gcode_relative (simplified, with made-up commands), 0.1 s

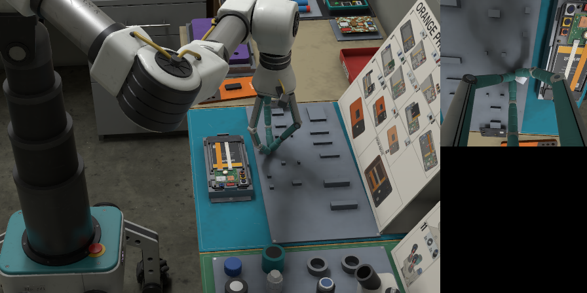R 499 -146 19, 0 0 -100, -92 40 0, 3, tips 0 -3 198, 11 3 199, -10 4 200. Base. Camera 343 -1325 958, 3 78 -62, 100 -5 0

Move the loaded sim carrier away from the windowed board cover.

G91 G1 X0.8 Y0.6 Z-2.1 A0.0 B0.0 C0.0 S0.0
